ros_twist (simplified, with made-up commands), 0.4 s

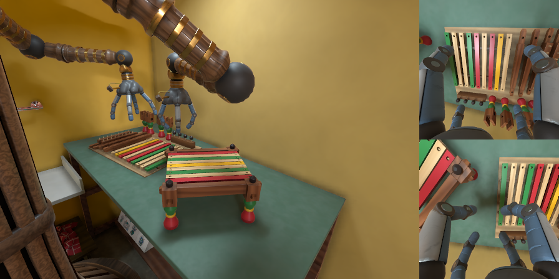R 531 -247 219, 0 0 -100, 88 47 0, 80, tips 0 -51 179, 49 0 179, 0 49 179, -49 0 179. L 588 39 228, -5 -13 -99, -49 87 -9, 195, tips 0 110 179, 110 0 179, 0 -110 179, -110 0 179. Base. Camera -311 -667 517, 89 27 -37, 31 -95 3

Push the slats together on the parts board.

right_twist: {linear: {x: -0.002, y: 0.002, z: -0.003}, angular: {x: 0.00, y: 0.00, z: -0.02}}
right_gripper: {position: 0.077}
right_thumb: {thumb_x: 0.000, thumb_y: 0.002, thumb_z: 0.001}
right_index: {index_x: 0.015, index_y: 0.000, index_z: 0.005}
right_middle: {middle_x: 0.000, middle_y: 0.015, middle_z: 0.005}
right_ring: {ring_x: -0.015, ring_y: 0.000, ring_z: 0.005}
left_twist: {linear: {x: 0.001, y: 0.002, z: -0.002}, angular: {x: -0.02, y: -0.02, z: -0.08}}
left_gripper: {position: 0.195}
left_thumb: {thumb_x: 0.000, thumb_y: 0.000, thumb_z: 0.000}
left_index: {index_x: 0.000, index_y: 0.000, index_z: 0.000}
left_middle: {middle_x: 0.000, middle_y: 0.000, middle_z: 0.000}
left_ring: {ring_x: 0.000, ring_y: 0.000, ring_z: 0.000}
cmd_vel: {linear: {x: 0.000, y: 0.000}, angular: {z: 0.000}}
